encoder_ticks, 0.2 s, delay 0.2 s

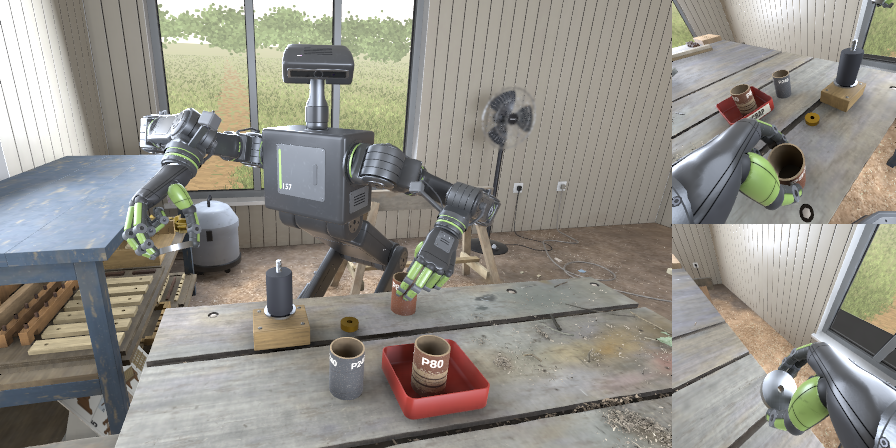R joints 103 6 -88 75 -116 68 -80, 591 122 202, 12 48 -87, 97 -23 0, 50, tips 15 13 124, 24 78 125, 7 78 125, -10 43 56, -22 42 51. L joints 120 142 -107 141 87 -65 27, 246 387 57, 14 -44 -89, -95 -32 0, 49, tips 15 -13 124, 24 -77 126, 6 -77 126, -10 -40 66, -21 -39 59. Torso joints 220. Base. Camera 943 647 441, -80 -50 -33, -53 84 2
3215,2111,1049,2906,730,2822,1133,50,15,13,124,24,78,125,7,78,125,-10,43,56,-22,42,51,3410,3664,828,3647,3033,1305,2357,49,15,-13,124,24,-77,126,6,-77,126,-10,-40,66,-21,-39,59,220,0,0,2048

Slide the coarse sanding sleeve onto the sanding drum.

3216,2111,1050,2906,730,2822,1132,35,16,32,121,23,69,124,7,70,123,-11,42,56,-21,42,51,3402,3657,840,3648,3041,1307,2363,31,16,-29,122,23,-71,125,6,-71,124,-10,-40,63,-21,-39,56,219,0,0,2048
